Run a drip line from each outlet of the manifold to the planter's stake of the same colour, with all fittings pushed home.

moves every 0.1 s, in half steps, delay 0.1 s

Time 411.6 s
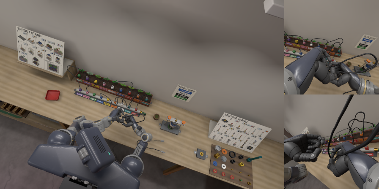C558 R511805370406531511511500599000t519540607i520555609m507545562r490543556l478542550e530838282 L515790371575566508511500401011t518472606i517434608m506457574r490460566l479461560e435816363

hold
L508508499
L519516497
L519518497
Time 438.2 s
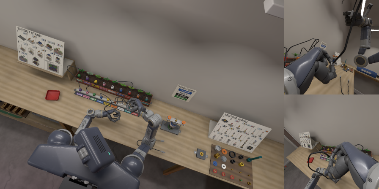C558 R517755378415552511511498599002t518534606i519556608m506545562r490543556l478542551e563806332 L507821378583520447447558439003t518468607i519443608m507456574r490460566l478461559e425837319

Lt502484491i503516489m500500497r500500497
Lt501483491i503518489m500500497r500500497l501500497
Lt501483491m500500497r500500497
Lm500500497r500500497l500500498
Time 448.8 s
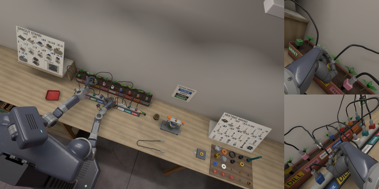C558 R476854444476536590594487531000t522536605i518557608m506545562r490543556l478542551e458837314 L446841481575539553554509416000t523464604i519443608m507455563r490457556l478459551e377825369

R500492498502500500500 L500492498
hold
L499494496502500498500
hold
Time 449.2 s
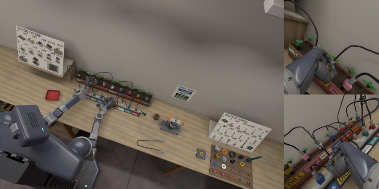C558 R476854444476536590594487531000t520536606i518557608m506545562r490543556l478542551e458837312 L445841481575539553554509416000t521464605i519443609m507455563r490457556l478459551e376826368

L500494498i506524482
hold
hold
R500498498t500518490i505480487m500500501 L498498498t500487493i503515491
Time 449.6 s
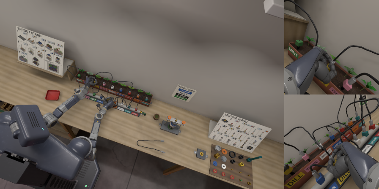C558 R476854444476535590594487530000t520536606i518557609m506545562r490543556l478542551e458837312 L445840481576539553554509416000t521464605i518443609m507455563r490457556l478459551e376826368

R500500498t499509496i502490493m500499505r500499502l500499501 Lt500499499i500502499
Rt498498500i500503498m500499506r500498506l501498505 Lt500501500i500499500
Rt497492502i499508499m500498508r500498509l501498508 L498500498t500503500i500498499
R501500496t497492502i499509499m500500503 L496500497t500504501i500498499
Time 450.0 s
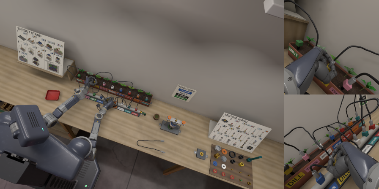C558 R476853444476535590594487531005t519533606i518561608m506543569r490541562l479540556e458837312 L445840481576538553554509416003t521466605i518440610m507455563r490457556l478459551e376826368

R502502490t497493501m500500502l500499505 L493500495500500502500t499507500i499493498m500501502r500501502l500500501
R505498481t498496499i500502500m500501504 L486498487t497506501i499493499m500501506r500502503
R506494475t498497499i500499500r500500501l500500502 L480494484t497502500m500502507r501503504l501502505
R503482480 L486490489i500499500m499500506r500501506l501501503
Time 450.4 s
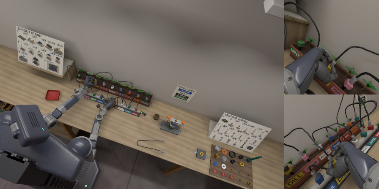C558 R477853441476535590594487531014t517526606i518566608m506543574r490541566l479539561e458837309 L443840479575539553554509416013t519473606i517433608m507457568r490459559l478459553e373828366

R503466492t499500500 L495484495t499499500m499500505l501502504
R502438498t500501500 L498472498r500500504l501502503
R498414500t501502500 L498460498m500500502
R498402498t501502500l500500499 L498448498r500500502l500500502
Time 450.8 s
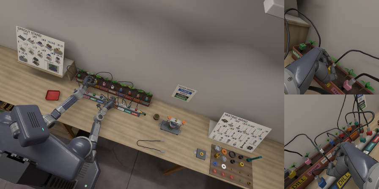C558 R478840440476535590594487530014t517526606i517566608m506544574r490541566l479539561e458837309 L442834479575539553554509416012t518472606i517433608m506457573r490460565l479462558e373828366

R505402493 L498440498
R521414487l500500499 L500434500
R540430481496500497500l500500499 L500434500l500499501
R557452474493500493500 L500434498
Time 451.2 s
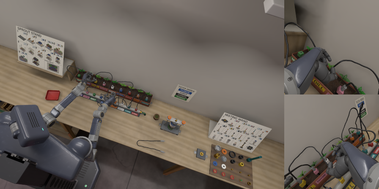C558 R481823438476536590594487530012t517528606i517566608m506544574r490541566l479539560e459837311 L442822479575539553554509416012t518472606i517433608m506457573r490460566l479461559e373827368

R569470467488498488500 L499434496m500500501
R575480465485496483500 L495440491
R578486463481496478500 L490446488
R580490459479496478500 L483456481500502500500
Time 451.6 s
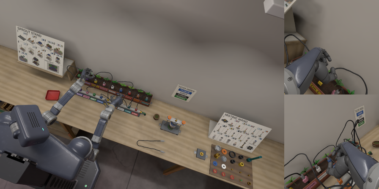C558 R499817430479549585592479534012t517528606i517566608m506544574r490541566l479539560e462837313 L441807477575539553554509416012t518472606i517433608m506457574r490460566l478461560e373824372

R581494455479496478500 L477468471498504500500
R584498450479496478500e527498507 L470482462498506502500
R585502446479494478500 L465492455498508502500
R585506444481494480500 L464500453495512503500
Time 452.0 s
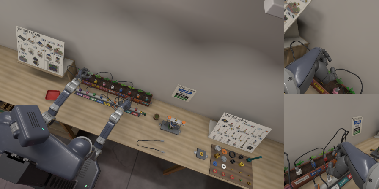C558 R516817421485563576587472540012t517528606i517566608m506544574r490541566l479539560e466836314 L436803471577541550551509414012t518472606i517433608m506457574r490460566l478461560e371826370

R586510440481494480500 L464504451493514505500
R586512436479494480500 L462506451493516505500e464516475
R584514436479492480500 L462508449495516503500
R583518433481492480500 L460510448495516503500
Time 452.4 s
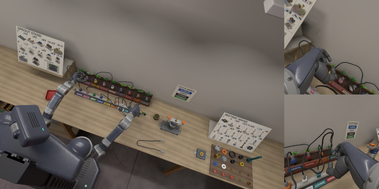C558 R535820407491575565580466549012t517528606i517566608m506544574r490541566l479539560e472835315 L428804460580545539541506409012t518472606i517433608m506457574r490460566l478461560e364831364

R582520429481494480500 L461512446495516503500
R582522427481492480500 L461512446495516503500
R580526427479492480500 L461512446495516505500
R578528424479492480500 L460512448495516505500
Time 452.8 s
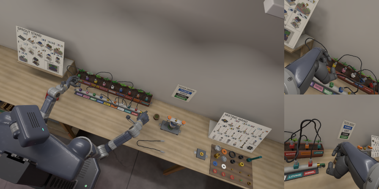C558 R554825391499585553572463559012t517528606i517566608m506544574r490541566l479539560e479833315 L420807448583549528530504405012t518472606i517433608m506457574r490460566l478461560e358834355

R577530422479492480500 L460514450495514503500
R575532422479492480500 L462514451497514504500
R573534421477490480500 L462514451497516504500
R571536421477490480500 L462514453498516502500
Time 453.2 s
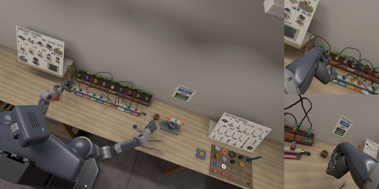C558 R574834371510592537560464571012t517528606i517566608m506544574r490541566l479539560e488830313 L411810435584552516517502402012t518472606i517433608m506457574r490460566l478461560e355837344

R567538422477490480500 L462514453498516502500
R565540422476490477500 L462514453498516502500
R563540422474490477500 L462514453498516502500
R558540423474490477500 L460514452498516502500
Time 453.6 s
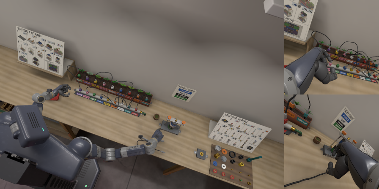C558 R587842355521595524551469580012t517528606i517566608m506544574r490541566l479539560e494828310 L404813426585553506507501400012t518472606i517433608m506457574r490460566l478461560e355838337

R554544426472490477500 L460514452500516502500
R549546429468490474500 L462512453500516500500
R544546435464488473500 L463512455500516500500
R534546447460486471500 L466510462500514500500
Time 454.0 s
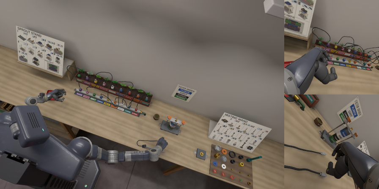C558 R600852339537593504539480590012t517528606i517566608m506544574r490541566l479539560e499825306 L395816415584554496495500400012t518472606i517433608m506457574r490460566l478461560e357838330

R525540460462488471500 L471508468498510498500
R513528474471492479500 L480506476498508498500
R504516487480494486500 L486502485500506500500
R501506496489496492500 L493502493
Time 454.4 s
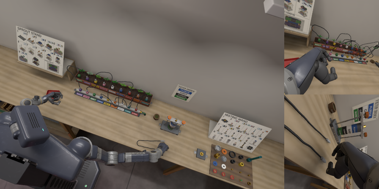C558 R606861330554583485529499596012t517528606i517566608m506544574r490541566l479539560e498825304 L390818408584553490488500401012t518472606i517433608m506457574r490460566l478461560e359837327

R498500500 L496500497
hold
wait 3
L496502499
R496498499
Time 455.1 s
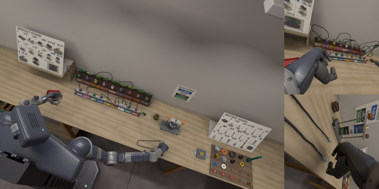C558 R606861330555582484528500596012t517528606i517566608m506544574r490541566l479539560e498826304 L390818408584553489487500401012t518472606i517433608m506457574r490460566l478461560e359837327

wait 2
L498500500
hold
R498510500500502498500
R496530497499504496500
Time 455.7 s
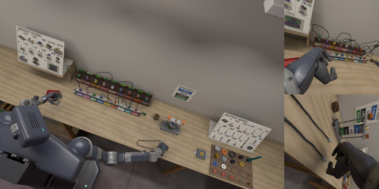C558 R606861330555582484528500596012t517528606i517566608m506544574r490541566l479539560e498826304 L390818408584553489487500401012t518472606i517433608m506457574r490460566l478461560e359837327

R494540497499502496500
R496532497
R498520498t500505500i500495500
R498510500
